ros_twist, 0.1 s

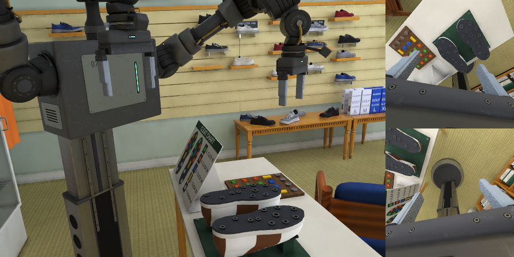R 365 -124 1356, 0 0 -100, 0 -100 0, 110. L 561 310 1271, 0 0 -100, 0 -100 0, 110. Base. Camera 908 -529 1442, -64 72 -28, 75 65 -5

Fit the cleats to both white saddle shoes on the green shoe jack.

right_twist: {linear: {x: 0.000, y: 0.000, z: 0.000}, angular: {x: 0.00, y: 0.00, z: 0.00}}
right_gripper: {position: 0.110}
left_twist: {linear: {x: -0.028, y: 0.054, z: -0.055}, angular: {x: 0.00, y: 0.00, z: 0.00}}
left_gripper: {position: 0.090}
cmd_vel: {linear: {x: 0.000, y: 0.000}, angular: {z: 0.00}}
